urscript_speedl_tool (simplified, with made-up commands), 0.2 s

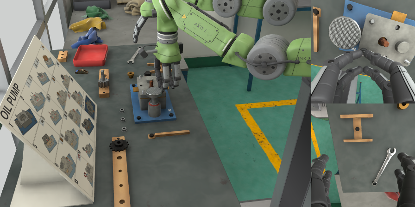R -18 495 1273, 0 100 0, -99 0 -13, 126, tips 18 -74 147, 18 74 146, -18 74 147, -18 -75 147. L 28 514 910, -1 100 0, -35 0 94, 1, tips 18 8 146, 18 -9 147, -18 -7 147, -18 8 147. Base. Camera 606, -1 54 84, 100 2 0

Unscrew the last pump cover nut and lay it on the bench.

right: speedl(in_tool([0.000, -0.002, -0.001, 0.00, 0.00, 0.00]), a=5)
right: rq_move(0)
right: set_thumb([0.000, 0.000, 0.000])
right: set_index([0.000, 0.000, 0.000])
right: set_middle([0.000, 0.000, 0.000])
right: set_ring([0.000, 0.000, 0.000])
left: speedl(in_tool([0.000, 0.003, 0.000, -0.02, -0.03, -0.03]), a=5)
left: rq_move(255)
left: set_thumb([0.000, -0.015, -0.009])
left: set_index([0.000, 0.028, -0.015])
left: set_middle([0.000, 0.026, -0.016])
left: set_ring([0.000, -0.029, -0.014])
set_base([0.000, 0.000, 0.00])
